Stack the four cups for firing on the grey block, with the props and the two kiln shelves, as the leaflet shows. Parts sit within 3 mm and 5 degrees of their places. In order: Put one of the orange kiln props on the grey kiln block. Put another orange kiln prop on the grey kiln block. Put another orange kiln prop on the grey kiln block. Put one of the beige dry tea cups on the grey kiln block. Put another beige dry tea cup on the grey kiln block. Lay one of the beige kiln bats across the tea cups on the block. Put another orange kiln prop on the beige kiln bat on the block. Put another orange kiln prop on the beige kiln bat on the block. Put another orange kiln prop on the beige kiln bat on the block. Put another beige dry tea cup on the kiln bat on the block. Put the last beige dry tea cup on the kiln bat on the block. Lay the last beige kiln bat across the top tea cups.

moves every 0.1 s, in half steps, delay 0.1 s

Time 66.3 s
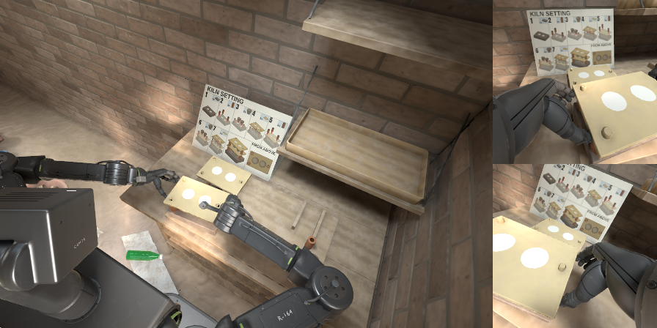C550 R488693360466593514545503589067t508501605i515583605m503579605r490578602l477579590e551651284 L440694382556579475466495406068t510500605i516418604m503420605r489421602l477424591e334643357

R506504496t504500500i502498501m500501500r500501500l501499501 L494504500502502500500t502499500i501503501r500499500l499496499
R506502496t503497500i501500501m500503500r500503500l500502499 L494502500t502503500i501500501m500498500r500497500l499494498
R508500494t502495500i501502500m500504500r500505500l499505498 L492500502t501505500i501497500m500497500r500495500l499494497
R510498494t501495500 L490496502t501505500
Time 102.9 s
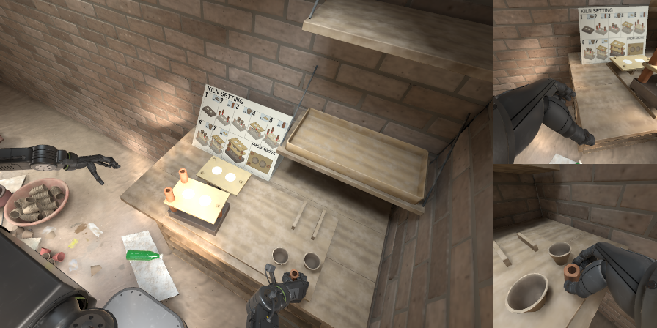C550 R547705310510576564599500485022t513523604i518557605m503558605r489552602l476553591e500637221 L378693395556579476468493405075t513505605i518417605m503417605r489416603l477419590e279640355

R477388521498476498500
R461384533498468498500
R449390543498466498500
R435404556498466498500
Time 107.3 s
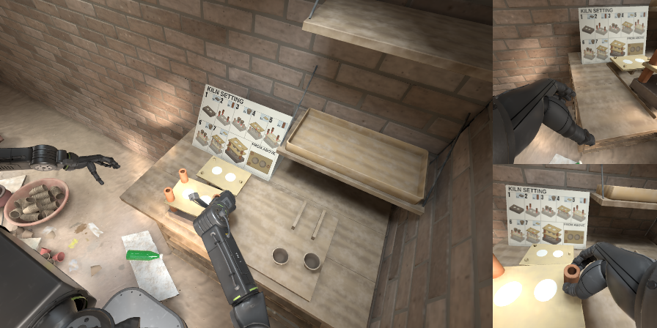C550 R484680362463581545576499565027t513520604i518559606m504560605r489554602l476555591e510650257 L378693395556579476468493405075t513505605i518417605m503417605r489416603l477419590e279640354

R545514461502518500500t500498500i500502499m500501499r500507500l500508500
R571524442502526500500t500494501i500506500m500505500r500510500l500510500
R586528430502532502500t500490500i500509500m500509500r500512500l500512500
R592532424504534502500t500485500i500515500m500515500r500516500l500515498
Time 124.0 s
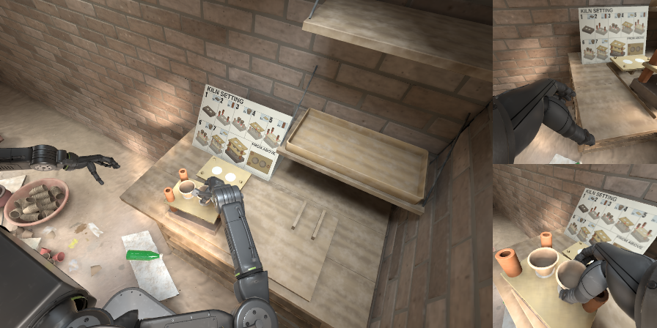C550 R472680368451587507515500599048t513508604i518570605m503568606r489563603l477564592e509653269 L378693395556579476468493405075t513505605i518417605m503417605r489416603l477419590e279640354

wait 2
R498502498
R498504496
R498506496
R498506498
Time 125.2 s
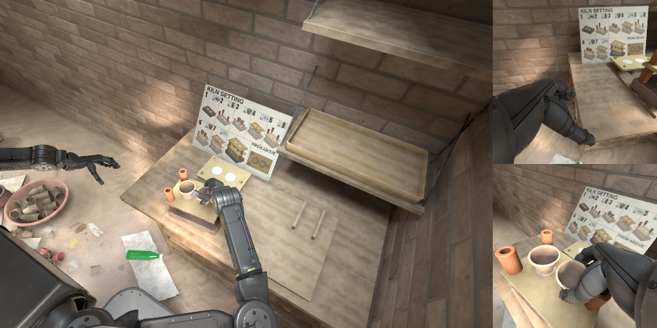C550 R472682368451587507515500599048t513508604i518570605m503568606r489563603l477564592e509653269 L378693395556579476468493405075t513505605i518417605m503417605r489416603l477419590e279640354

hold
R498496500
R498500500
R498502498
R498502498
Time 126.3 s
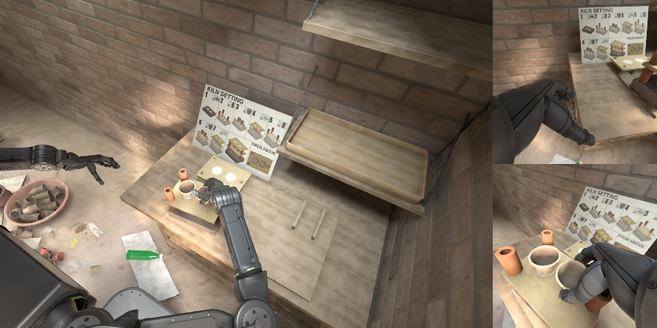C550 R472682368451587507515500599048t513508604i518570605m503568606r489563603l477564592e508653269 L378693395556579476468493405075t513505605i518417605m503417605r489416603l477419590e279640354

Rt500498500i500503500m500503500r500503500l500503500
Rt500497500i500503500m500503500r500503500l500503500
R500498498t500495500i500505500m500507500r500507500l500507500
R500492498t500492500i500508500m500510500r500514500l500513498 L504500500
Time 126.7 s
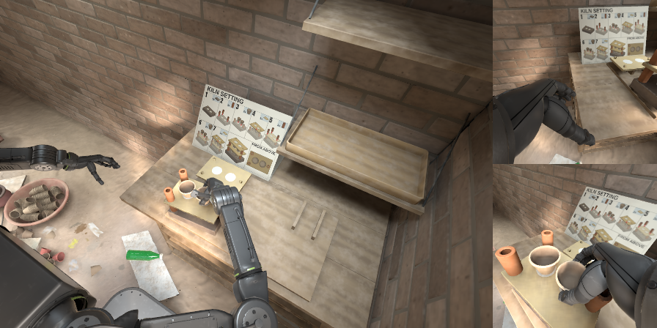C550 R472682368451587507515500599054t513505604i518573605m503571606r489566603l477568592e508653269 L378693395556579476468493405075t513505605i518417605m503417605r489416603l477419590e279640354

R502470500t500494500i500506500 L524502509
R506444504t500499500i500501500m500502500r500506499l501503500 L550504519500502500500t500498500i500502500m500501500r500502500l500498499
R520422514500508502500t500497500i500502500m500503500r500505499l500503499 L579508530502504500500t500497501i500501500
R539418525500514506500t500498500l500503499 L597510538502504498500t500499500i500501500r500501500
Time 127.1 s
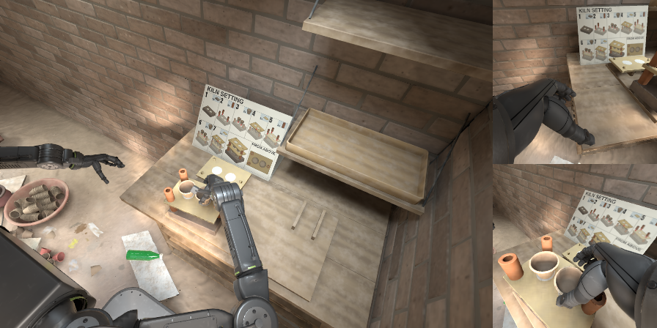C550 R472675369451587508515500599067t513499604i518579605m503579606r489579602l477579590e509652270 L384693397555579475467493406073t513504605i518418606m503418605r489417602l477420590e282641358

R563448540500520508500r500503500 L607512541502504498500t500497500
R579486552502522508500 L609510543502504498500
R587526556502524508500 L611510543502506498500t500501500
R585554554502524508500e491516530 L611510541e604518559
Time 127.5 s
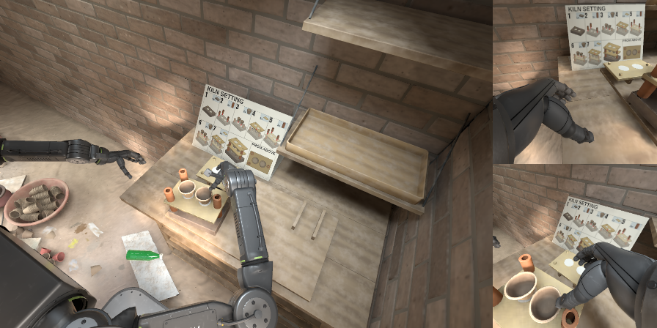C550 R484667377448584514527501596072t513497604i518581605m503582606r489582602l477582589e508649275 L403695405555579474464494407070t513501605i518418606m503418605r489418603l477419589e296646372

R579570552502524506500 L609510541502504500500e609512553
R575578548502524506500 L609510541502504500500e611510545
R571584546502524506500 L609510543504504498500e615512537
R567588544502524506500 L609510543504504498500
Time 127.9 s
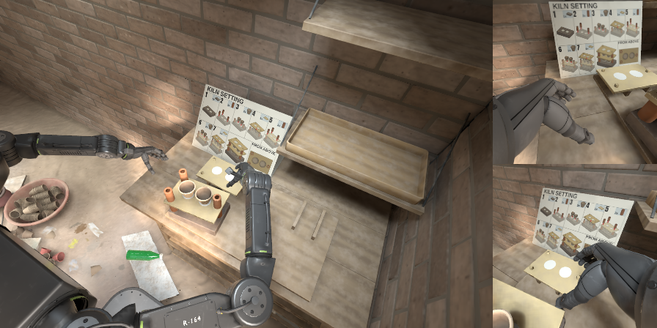C550 R498679387446581522540502592072t513497604i518581605m503582606r489582602l477582589e506653280 L423698413554579472461494408072t513503605i518418606m503418605r489418603l477419589e315648382

R565592542502524506500 L609510543504504498500
R559592539502522504500 L609510543502504498500
R547582529500516502500 L607512543502504498500
R533564521500510500500 L603512541502504498500
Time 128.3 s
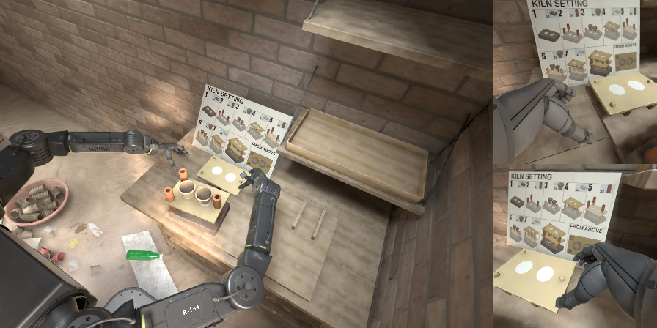C550 R510695395446579529551504586072t513497604i518581605m503582606r489582602l477582589e502659288 L443700421554579470458495410072t513503605i518418606m503418605r489418603l477419589e336650387

R516540512 L587508536
L567504526504502498500
L538502515
hold
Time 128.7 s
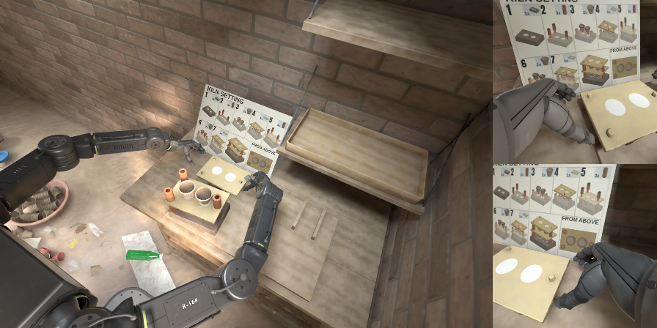C550 R513702397446579531554504584072t513497604i518581605m503582606r489582602l477582589e498662293 L458702427553579469455496411072t513503605i518418606m503418605r489418603l477419589e356653385

hold
hold
R498498498
hold
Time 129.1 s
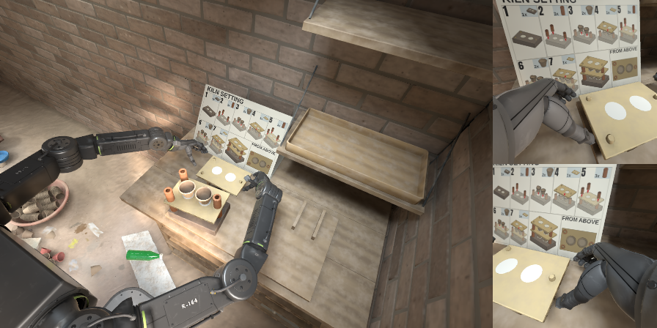C550 R513702397447579531554504584072t513497604i518581605m503582606r489582602l477582589e498662293 L459702428554579470455497411072t513503605i518418606m503418605r489418603l477419589e359654384

hold
R496498498 L494498500
R494498498
hold
hold
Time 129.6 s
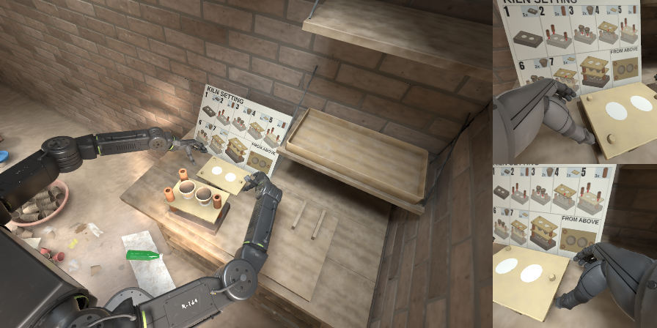C550 R513702397447579531554504584072t513497604i518581605m503582606r489582602l477582589e498662293 L459702428554579470455497411072t513503605i518418606m503418605r489418603l477419589e359654384

hold
R496512500 L498514496
R494526500502500500500 L500530494500498500500
R492536500 L502540494
R494536500 L502538496
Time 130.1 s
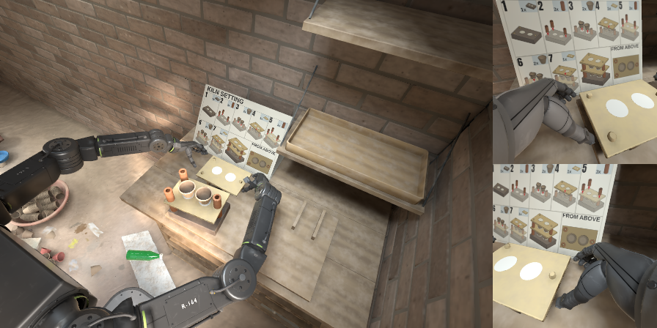C550 R513705397447579531554503584072t513497604i518581605m503582606r489582602l477582589e498664293 L459705427554579470456497410072t513503605i518418606m503418605r489418603l477419589e359655384

R492528500 L502530494500500500500
R492520502 L502520494
R490510502 L504510494
R488502504 L506504494e514498496
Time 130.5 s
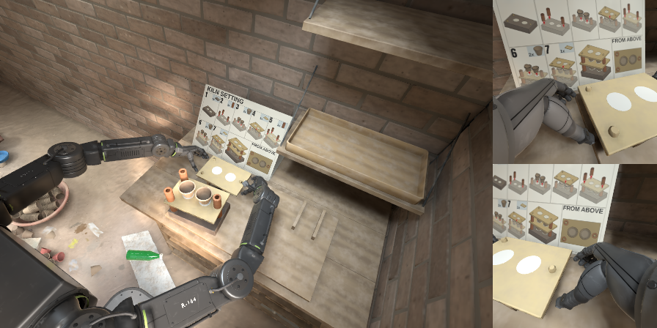C550 R512710398447579531554503584072t513497604i518581605m503582606r489582602l477582589e496666294 L460710427554579470456496410072t513503605i518418606m503418605r489418603l477419589e362659382

R486500504 L510500492
R482498506t500504500i500498500m501498499r500497500l500498501 L514498490t500499500i500502500m500502500r500502500l500502501
R480498508i500499500m501500500r500496500l500497501 L516498488t500497500i500504500m500504500r500504500
R478498509t501505501i500499500 L516498486
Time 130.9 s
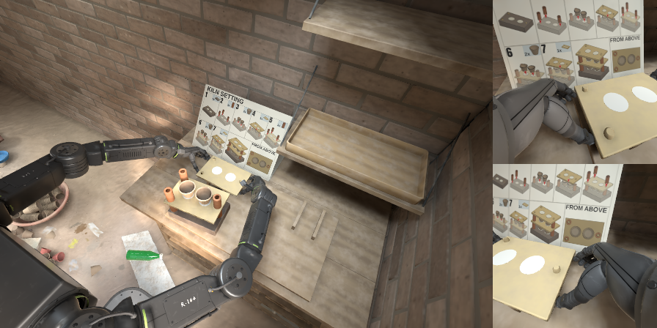C550 R510711399447579531554503584070t511498604i517581605m503581605r489581602l477581589e496667295 L462711426554579471456497410072t511504605i517419605m503419605r489419602l477420590e364658382

R474498511t502504501i501497500m500499500 L520500484t503496500
R472498513t504504501 L522500483i502503501
R474498513 L520500484t506496501
R478496513500498502500 L518496484i505504501m500501500
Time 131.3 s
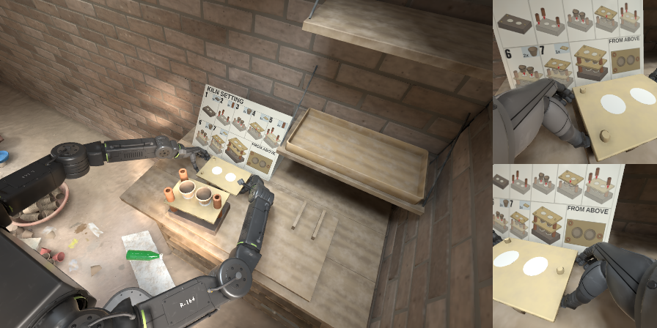C550 R508710399448579532555503583068t505501604i512582604m503581605r489578602l477579590e496667295 L463710425554579471457497410070t505504603i512419605m503422605r489422602l477421590e365658382

R480492510 L516492486
R480486510 L516488486
R478480507 L514480484
R478476505 L512476482
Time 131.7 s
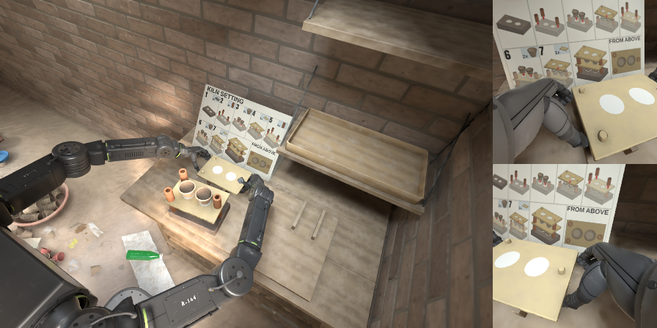C550 R509709400448579532556504583067t503502604i511584604m502581605r489578602l477579590e496666295 L464710426553580471458496410069t503502603i511417604m502422605r489422602l477421590e365657382

L510480482
R478488507
hold
hold
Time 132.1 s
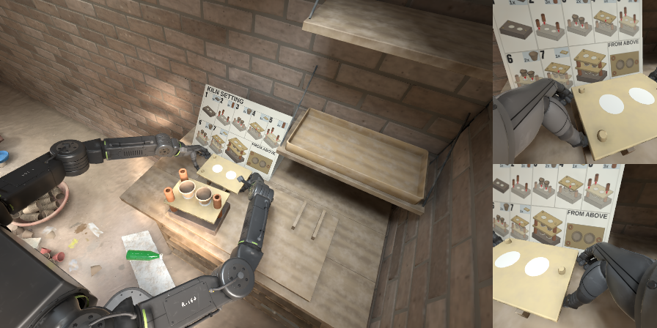C550 R508707400448579532556503583067t503503604i511584604m502581605r489578602l477579590e497665294 L464707425553580472458496409069t503501603i511417604m502422605r489422602l477421590e365656382

hold
R478472505e502486508 L510470484
R478446505 L510444482
R476416501502494502500 L507416478
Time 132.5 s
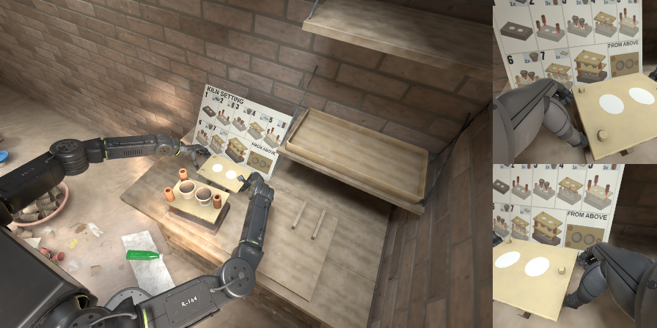C550 R508705400448579532556503583067t503503604i511584604m502581605r489578602l477579590e497664294 L464705426553580472458496409069t502501603i511417604m502422605r489422602l477421590e364655382

R476402497500492502500 L505400472498502498500e486446512
R472390491500490502500 L501388464498500498500
R468388485 L497386454498498498500
R463392473502490504500 L489390444
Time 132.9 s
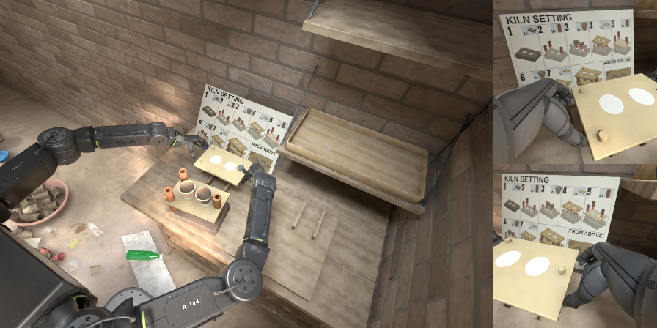C550 R508688398448579531555503584067t503503604i511584603m502581605r489578602l477579590e501657291 L463689423554580473460496409069t502501603i511417604m502422605r489422603l477421590e360646385

R457398463502490504500 L484396434498500496500
R451408449500490504500e523466459 L478408421498500498500e456448507
R444420439500490502500e523468449 L472420411498500498500e454450503
R438438426500488502500 L465438399498500498500
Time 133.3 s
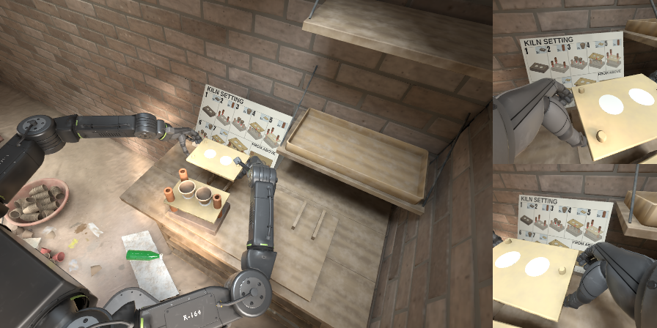C550 R503670388447579529552504585067t502503604i511584603m502581605r489578602l477579590e507649281 L457670412555580475463496407069t501501603i511417604m502421605r489422603l477421590e349633387

R434456418500488504500 L461454391
R430476414500488504500 L459474385498502498500
R430492412500488504500 L457490385498502498500
R434506418 L461506393498502498500e476498499
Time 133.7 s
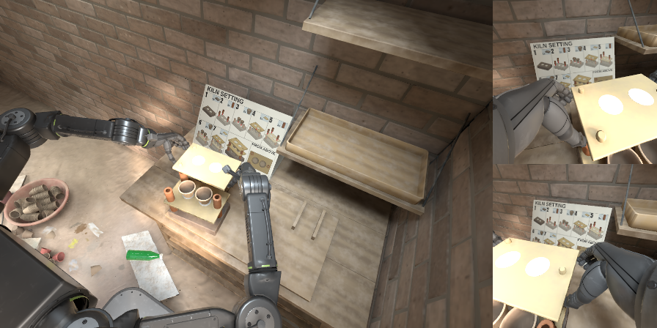C550 R494665373446579528550504587067t501504603i511584603m502581605r489578602l477579590e510647266 L448664394555580476466496406069t501501603i510416604m502421605r489422603l477421590e340630387

R438518428500490504500 L468516405498502498500
R449524447 L478524427
R459526467 L489526448
R468518485 L499518468
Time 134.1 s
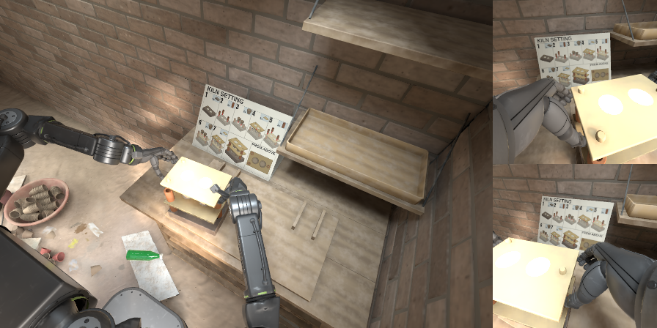C550 R489668362445579527548504588067t501504603i510585603m502581605r489578602l477579590e510647256 L442667382556580477468495405069t500500603i510416604m501421605r489422603l477421590e336630387

hold
hold
hold
hold
R478506507500494504500 L508506490498504498500
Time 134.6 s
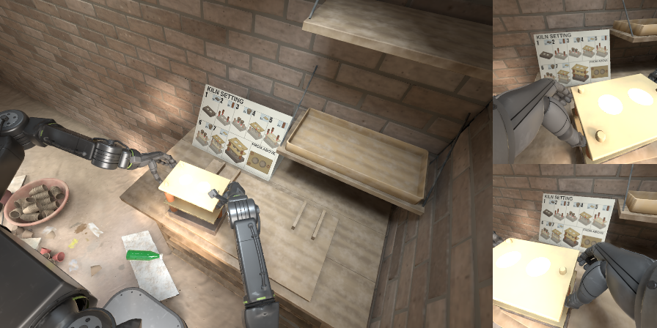C550 R488670360445579526548504588067t501504603i510585603m501581605r489578602l477579590e510647254 L442669381555580477468495406069t500500603i510416604m501421605r489422603l477421590e336632387

R478514509498492504500 L508514490
R478520509 L508520490
R478520507 L508520490498504496500
R478518505 L508516488
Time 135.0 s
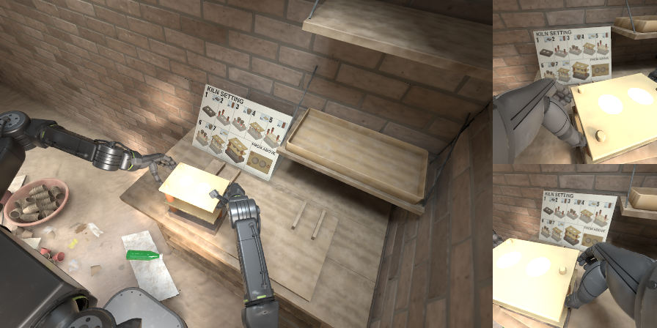C550 R488672361444579525547506588067t501504603i510585603m501581605r489578602l477579590e510648254 L441672381555580476468494405069t501500603i510416604m501421605r489422603l477421590e336633387

R478516505 L510512488
L510508488
hold
hold
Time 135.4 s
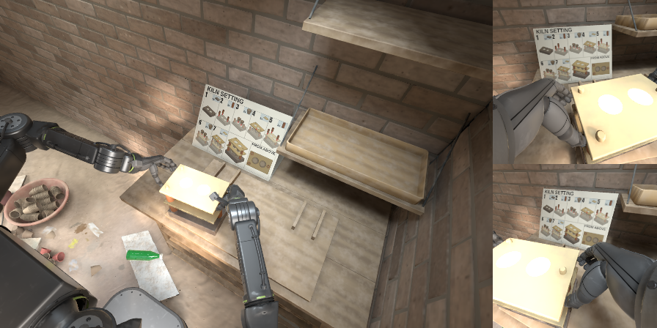C550 R487674361444579525547506588067t501504603i510585603m501581605r489578602l477579590e510649254 L441674381556580476468494405069t501500603i510416604m501421605r489422603l477421590e336635388

hold
R484504504 L508502492
R490504502502494502500 L504504494500506498500
R494506500504494500500e500496500 L500506496
R498506500504494500500 L498506498500506498500
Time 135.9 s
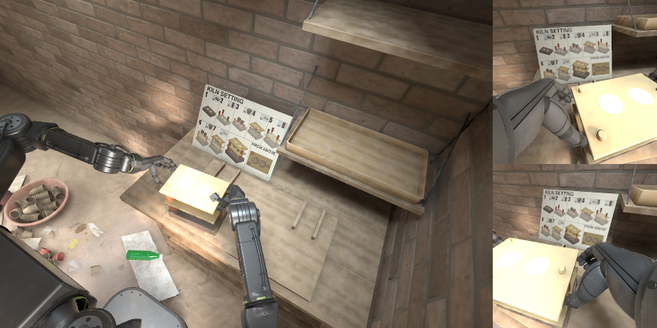C550 R488675361444579525546505589067t503503604i512585603m502581605r489578602l477579590e510649254 L441675381555580476468494405069t503501603i511416604m502421605r489422603l477421590e335635387

R500504500504494500500 L496506498500506498500
R502504500 L494506500
R502504500502496500500 L494506500500504498500t506498501
R504504498502496500500i502495501l501498501 L494504500500504498500i502506501
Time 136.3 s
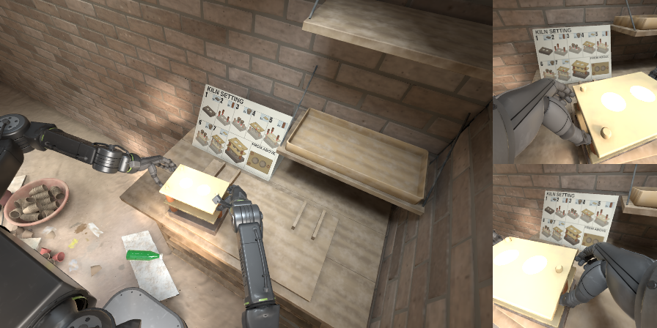C550 R489675360444578526544503590067t510502605i515583604m503580605r489578602l477579590e510648253 L439675382556580476466495406069t509501604i516417605m503423605r489422603l477421590e333636387

R504502498t502500500i502497501m500501500r500501500l500499500 L494502500t503499501i502504501m500499500r500499500l500499500
R506500496t502496500i501501501m500502500r500503500l500502499 L492500502t502502500i501499500m500496500r500497500l500497499
R508498496502500498500t501493500i501504500m500503500r500505500l500505498 L488500502t501504500i501496500m500495500r500495500l499496498
R508496494l500504499 L486498504m500495500
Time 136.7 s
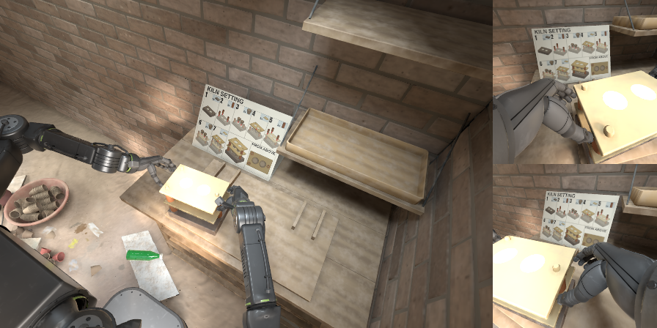C550 R490676360443578525543502590068t512500605i517581605m503581605r489580602l477579590e510648253 L439676382556579475465495407068t512501605i517420605m503420605r489420603l477419589e332636387

R508494494m500502500 L486496504
R510490494500500500500l500501500 L484490504l500499500
R512476490 L480476504
R514460484t500497499i500503500m500503500r500503500l500503498 L474460505t501503500i500497500m500497500r500496500l500498499e472474495
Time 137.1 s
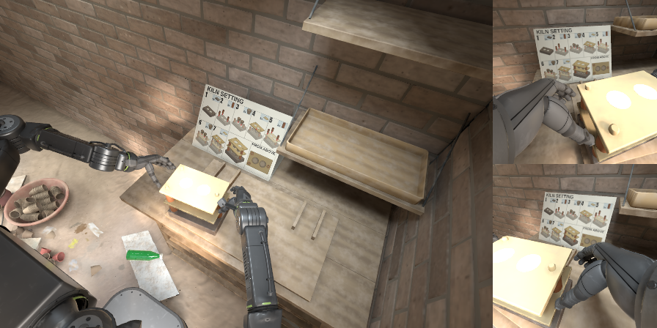C550 R493675359444578526543501590075t513495605i518583605m503583605r489583602l477582589e510648251 L436675383556579475465495407075t512504605i518417605m503417605r489417603l476416588e330636387

R517442476m500504500r500504500l500504498 L468442505t501504499l500498499e470462491
R521432471m500503500 L462432505
R519436476 L466436505t500501500
R516448482t500499500 L472450505
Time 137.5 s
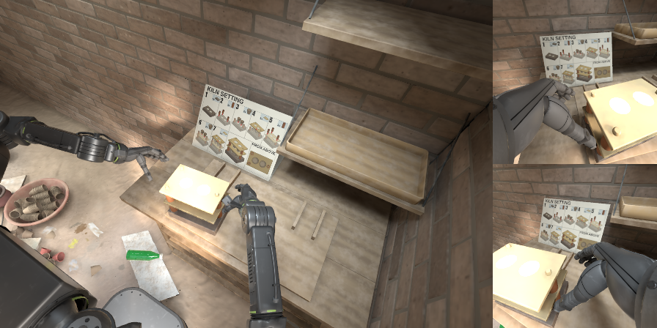C550 R496665355444578526543501590081t513493604i518586605m503587605r489587602l477585587e510645249 L431665384556579475465495407080t513508604i518414605m503414605r489413603l476414587e324631385

R508470490 L484472502
hold
hold
hold
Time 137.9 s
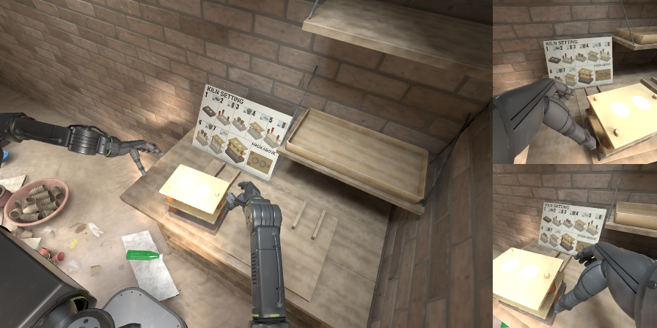C550 R498660353443578526543501590081t512492604i518586605m503587605r489587602l477586587e510644247 L429660384556579475465495407080t513508604i518414605m503414605r489413603l476414587e320628384

hold
hold
hold
hold
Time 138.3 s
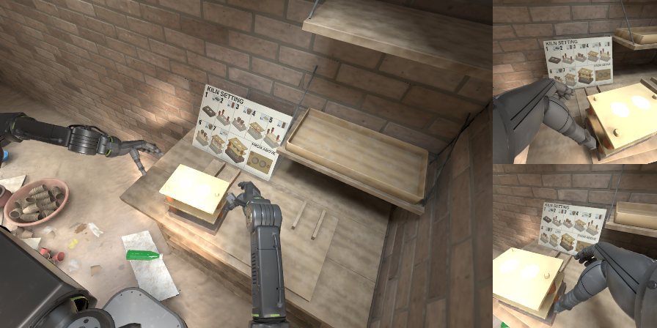C550 R498660353443578526543501590081t512492604i518586605m503587605r489587602l477586587e510644247 L429660384556579475465495407080t513508604i518414605m503414605r489413603l476414587e320628384

hold
hold
hold
hold
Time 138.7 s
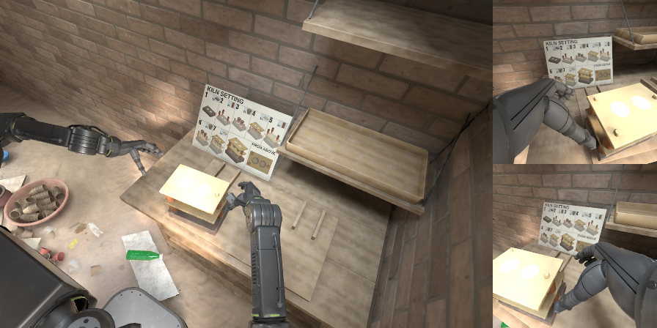C550 R498660353443578526543501590081t512492604i518586605m503587605r489587602l477586587e510644247 L429660384556579475465495407080t513508604i518414605m503414605r489413603l476414587e320628384

done
